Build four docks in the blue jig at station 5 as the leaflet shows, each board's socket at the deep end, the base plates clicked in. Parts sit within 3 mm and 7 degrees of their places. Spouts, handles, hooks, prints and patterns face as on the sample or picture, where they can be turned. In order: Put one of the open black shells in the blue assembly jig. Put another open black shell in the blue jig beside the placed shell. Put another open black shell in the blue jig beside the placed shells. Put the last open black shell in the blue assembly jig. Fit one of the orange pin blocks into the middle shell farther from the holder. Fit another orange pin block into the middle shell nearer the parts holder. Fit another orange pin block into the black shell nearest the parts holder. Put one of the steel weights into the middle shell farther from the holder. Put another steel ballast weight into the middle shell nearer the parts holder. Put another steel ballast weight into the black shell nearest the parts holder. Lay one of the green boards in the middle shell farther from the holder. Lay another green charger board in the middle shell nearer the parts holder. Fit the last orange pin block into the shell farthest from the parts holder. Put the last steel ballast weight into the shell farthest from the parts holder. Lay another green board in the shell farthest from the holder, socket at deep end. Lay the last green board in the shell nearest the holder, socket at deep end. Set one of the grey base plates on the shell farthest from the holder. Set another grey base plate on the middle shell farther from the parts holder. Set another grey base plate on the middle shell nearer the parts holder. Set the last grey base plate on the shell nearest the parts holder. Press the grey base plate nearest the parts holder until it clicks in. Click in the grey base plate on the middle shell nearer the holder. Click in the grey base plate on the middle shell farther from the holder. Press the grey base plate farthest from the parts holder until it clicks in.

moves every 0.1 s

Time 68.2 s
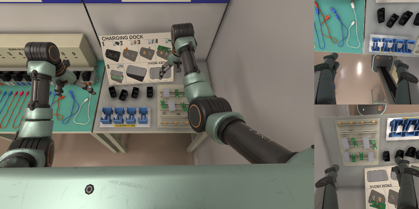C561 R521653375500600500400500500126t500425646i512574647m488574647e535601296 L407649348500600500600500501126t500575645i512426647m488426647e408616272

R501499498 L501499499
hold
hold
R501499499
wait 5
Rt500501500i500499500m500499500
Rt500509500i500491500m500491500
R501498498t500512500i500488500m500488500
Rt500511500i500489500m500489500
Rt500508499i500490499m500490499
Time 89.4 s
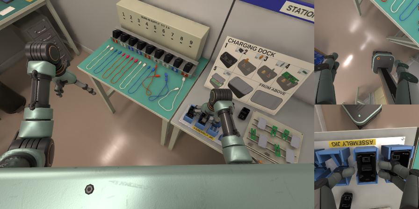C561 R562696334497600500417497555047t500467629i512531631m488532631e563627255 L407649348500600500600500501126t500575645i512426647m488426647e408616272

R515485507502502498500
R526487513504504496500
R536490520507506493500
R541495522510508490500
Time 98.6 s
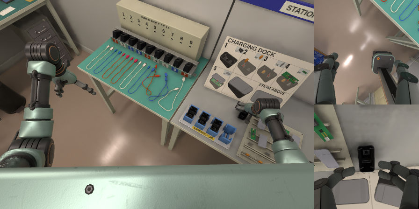C561 R624697344520592533416499555047t500467630i512532631m488532631e596618251 L406649348500600500600500501126t500575645i512426647m488426647e408616272

R500500499
R499505499
R498509499
R498512499
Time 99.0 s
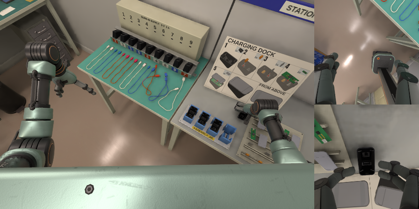C561 R623700344520592533416499555047t500467630i512532631m488532631e595618252 L406649348500600500600500501126t500575645i512426647m488426647e408616272

R499512499501500500500
R500510498
R500506499
R500503499
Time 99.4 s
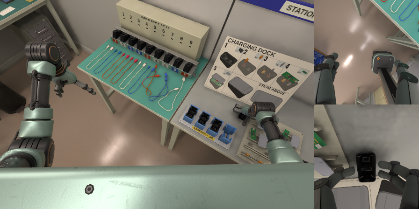C561 R623704344520592534416498555047t500467630i512532631m488532631e593619253 L406649348500600500600500501126t500575645i512426647m488426647e408616272

hold
hold
Ri500498500m500499500
Rt500509500i500490500m500490500
Rt500511500i500488500m500489500
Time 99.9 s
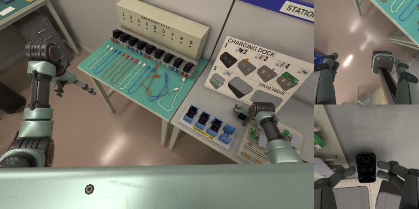C561 R623704344520592534416498555043t500469630i512529631m488530631e593619253 L406649348500600500600500501126t500575645i512426647m488426647e408616272

Rt500512500i500489500m500488500
Rt500501499i500501499m500500499
Ri500501498
Rt500501497
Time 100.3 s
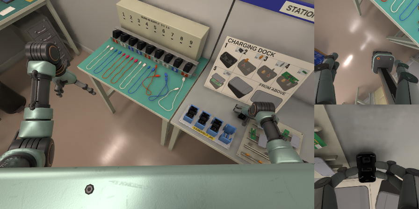C561 R623704344520592534416498555034t500474630i512525630m488525630e593619253 L406649348500600500600500501126t500575645i512426647m488426647e408616272

R499494499t500503498i500498499m500498499
R499485498
R496473495499500500500
R491465489498500501500
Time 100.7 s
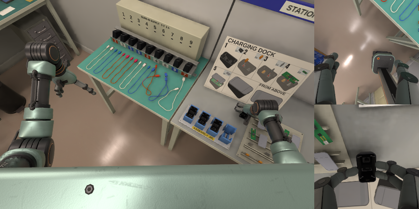C561 R622697343520592533416499555034t500474629i512525630m488525630e595618250 L406649348500600500600500501126t500575645i512426647m488426647e408616272

R481465481495500504500
R473469473490500507500
R467477468487500509500
R464484465485500510500
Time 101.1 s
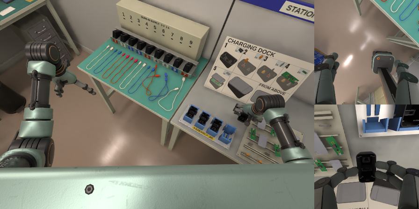C561 R611686332511597520417498555034t500474629i512525630m488525630e600616242 L406649348500600500600500501126t500575645i512426647m488426647e408616272

R464491465485500510500
R464493464485500510500
R467495467487500508500
R472498472491500506500
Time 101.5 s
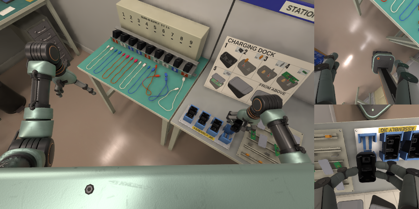C561 R596683318499600502417499556034t500474629i512525630m488525630e600616238 L406649348500600500600500501126t500575645i512426647m488426647e408616272

R480502480495500504500
R489504488
R496504495499500501500
hold
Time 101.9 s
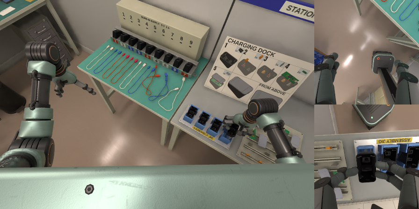C561 R592685314497600498417498556034t500474629i512525630m488525630e597618236 L406649348500600500600500501126t500575645i512426647m488426647e408616272

hold
hold
hold
R500501499
R500509498502500500500
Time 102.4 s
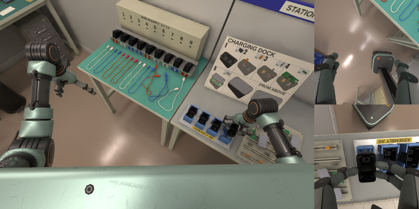C561 R592685314496600498417498556034t500474629i512525630m488525630e597618236 L407649348500600500600500501126t500575645i512426647m488426647e408616272

R500517498503500500500
R500523498
R500523499
R500518500
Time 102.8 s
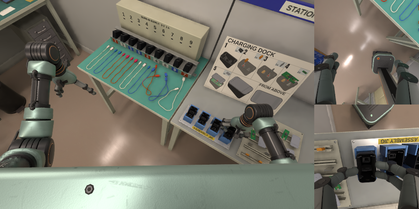C561 R592694314496600501417496556034t500474629i512525630m488525630e593620235 L406649348500600500600500501126t500575645i512426647m488426647e408616272

R501510500
R500505499
hold
hold
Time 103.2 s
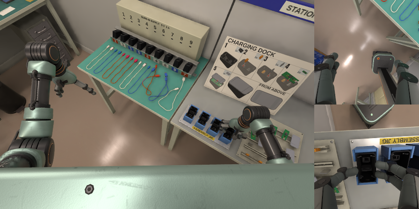C561 R592697314496600501417497555034t500474629i512525630m488525630e592621236 L406649348500600500600500501126t500575645i512426647m488426647e408616272

hold
Rt500502500i500498500m500499500
Rt500501500i500499500
Rt500499500i500501500m500501500
Rt500497500i500503500m500503500
Rt500495500i500504500m500504500
Rt500494500i500505500m500505500
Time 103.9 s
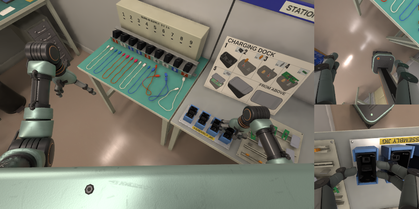C561 R592697314496600501417497555041t500470629i512528631m488528631e592621236 L406649348500600500600500501126t500575645i512426647m488426647e408616272

Rt500496500
hold
hold
Ri500501500
R500497499
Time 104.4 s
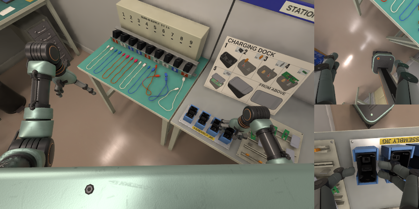C561 R592697314496600501417497556047t500467629i512531631m488531631e592621236 L406649348500600500600500501126t500575645i512426647m488426647e408616272

R500492499
R500487499
R500484499
R500485499
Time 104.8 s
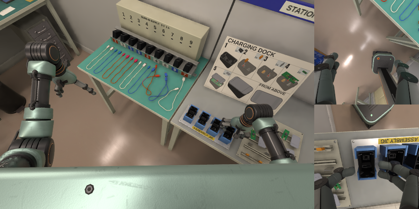C561 R592692314496600501417497556047t500467629i512532631m488531631e594619235 L406649348500600500600500501126t500575645i512426647m488426647e408616272

R500488499
R500492499
hold
hold
hold
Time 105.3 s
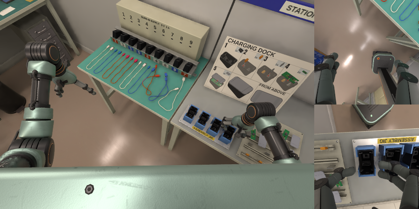C561 R592689314496600501417497555047t500467629i512532631m488531631e596618235 L406649348500600500600500501126t500575645i512426647m488426647e408616272

R504497495500504500500t500505500i500494500m500494500
R509496489499510499500t500511500i500488500m500488500
R517496481498520499500t500513500i500488500m500488500
R522498477498528499500t500511500i500488500m500488500
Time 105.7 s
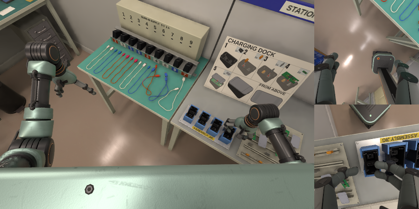C561 R596688310497600500425498567029t500476630i512522631m488522631e600616232 L407649348500600500600500501126t500575645i512426647m488426647e408616272

R526499473497536498500t500507500i500495500m500495500
R525499474497540497500t500505500i500495500m500495500
R523499475497543497500t500496499i500498499m500498499
R523499475497545496500t500498500i500498500m500498500
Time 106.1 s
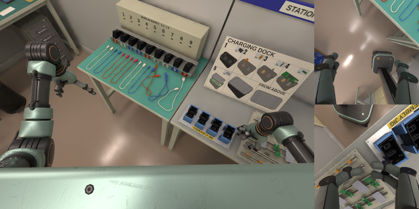C561 R606688300500600496471503596015t500483630i512516631m488515631e611606226 L406649348500600500600500501126t500575645i512426647m488426647e408616272

R523499475498546496500t500499500
R523499476498545495500t500502499i500498499m500498499
R524500475498545495500t500501500i500499500m500499500
R524502474498544495500t500503499i500498499m500498499
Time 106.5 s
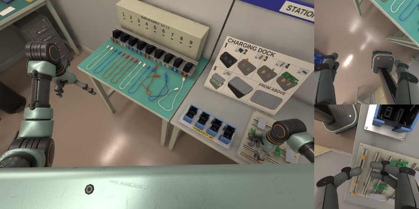C561 R615688290503600492534506594015t500482629i512514630m488514630e619596223 L406649348500600500600500501126t500575645i512426647m488426647e408616272

R525505473499541495500t500503500i500500501m500500501
R525510473499538495500i500499500m500499500
R521517477500527496500i500501501m500501501
R516523482500516497500m500501500
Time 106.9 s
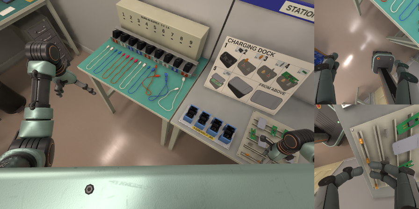C561 R625693280504599489576504565012t500485629i512514630m488513631e623589221 L406649348500600500600500501126t500575645i512426647m488426647e408616272

R509521489500508498500
R503515496
R500507499
hold
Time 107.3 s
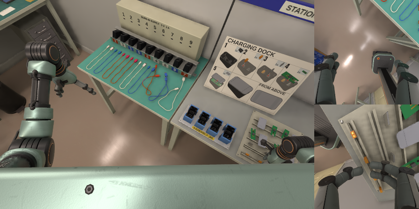C561 R628700277505599489580503559012t500485629i512514631m488514631e619595219 L406649348500600500600500501126t500575645i512426647m488426647e408616272

hold
hold
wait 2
R499498498
hold
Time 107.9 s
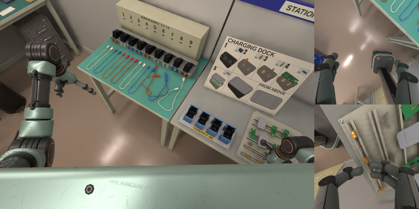C561 R628700277505599489580503560013t500485629i512514631m488514631e619595219 L406649348500600500600500501126t500575645i512426647m488426647e408616272

hold
hold
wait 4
R499501500
R499504501
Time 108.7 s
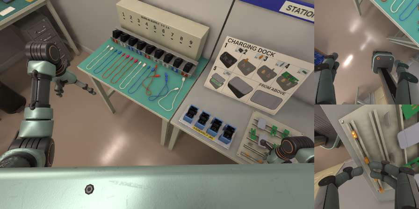C561 R627700277505599489580503560013t500485629i512514631m488514631e619595219 L406649348500600500600500501126t500575645i512426647m488426647e408616272

R499507500
R500509499
R499508499
R499507499
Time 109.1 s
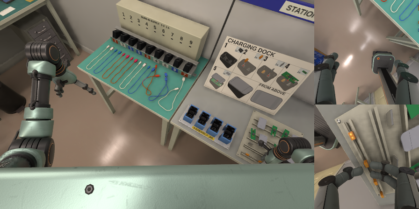C561 R627703277505599489580503560013t500485629i512514631m488514631e616599220 L406649348500600500600500501126t500575645i512426647m488426647e408616272

R500504499
hold
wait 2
Rt500505500i500495500m500495500
R499499499
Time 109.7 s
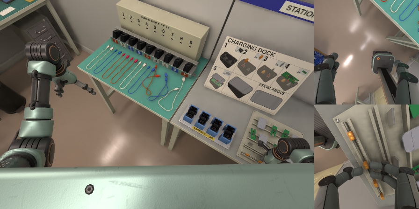C561 R628705277505599489580503560012t500485629i512514631m488514631e615600220 L406649348500600500600500501126t500575645i512426647m488426647e408616272

Ri500495500m500495500
Rt500503501i500494500m500495500
Rt500503501i500495500m500495500
Rt500499500i500499499m500498500
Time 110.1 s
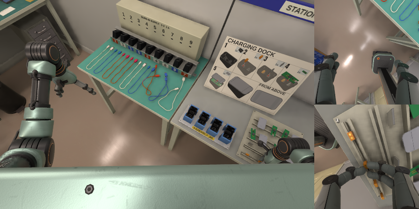C561 R627705277505599489580503560001t500490630i512509632m488507631e615600220 L406649348500600500600500501126t500575645i512426647m488426647e408616272

R500494499t500500498i500499498m500500499
R500486499
R495475503t500502499i500497499m500499500
R486467510m500499500
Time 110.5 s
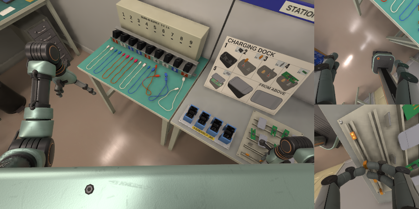C561 R627701277505599489580503560001t500489629i512508631m488507630e618595219 L406649348500600500600500501126t500575645i512426647m488426647e408616272

R474468519
R464476527499500500500
R456485532
R453491535499500500500
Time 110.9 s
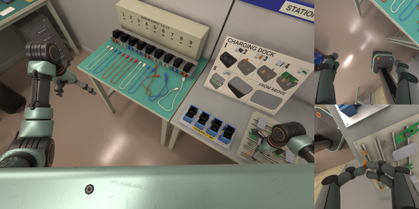C561 R614690288505599488580503560001t500489630i512508631m488506630e616599222 L406649348500600500600500501126t500575645i512426647m488426647e408616272

R454495534499500499500
R453496536499500499500
R454496535498500499500
R454496535
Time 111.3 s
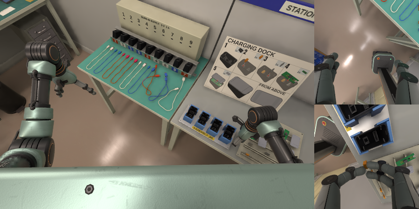C561 R595688303506599486580503560001t500489630i512508631m488506630e595619232 L406649348500600500600500501126t500575645i512426647m488426647e408616272

R454497534499500499500
R453497535
R454497534499500499500
R453497535
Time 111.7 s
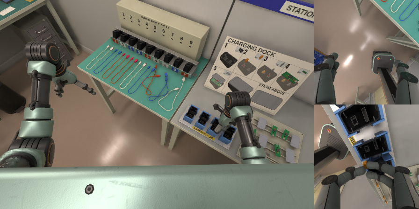C561 R576687317507599484580503559001t500489630i512508631m488506630e572627247 L407649348500600500600500501126t500575645i512426647m488426647e408616272

R459500531
R464503527500500500500
R475506518
R487509509500500500500
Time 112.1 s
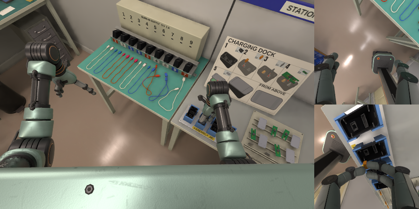C561 R562688329508598483580504559001t500489630i512508631m488506630e558627258 L407649348500600500600500501126t500575645i512426647m488426647e408616272

R497509502
hold
hold
hold
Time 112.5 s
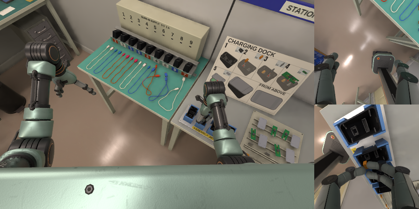C561 R561691330508598483580504559001t500489630i512508631m488506630e557626260 L407649348500600500600500501126t500575645i512426647m488426647e408616272

hold
R501502499
R502506499
R502510499
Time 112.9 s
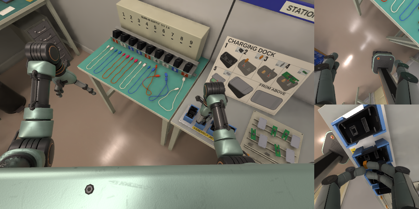C561 R561692330508598483580504559001t500489630i512508631m488506630e557626260 L407649348500600500600500501126t500575645i512426647m488426647e408616272

R501512500
R501511499
R501509499
R500505499
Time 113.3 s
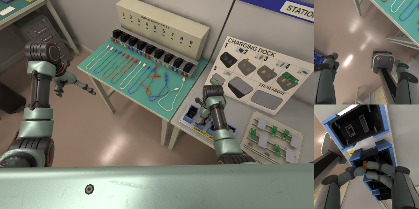C561 R561697329508598483580504559001t500489630i512508631m488506630e557626260 L407649348500600500600500501126t500575645i512426647m488426647e408616272

hold
hold
hold
hold
R500500500
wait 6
Ri500498499
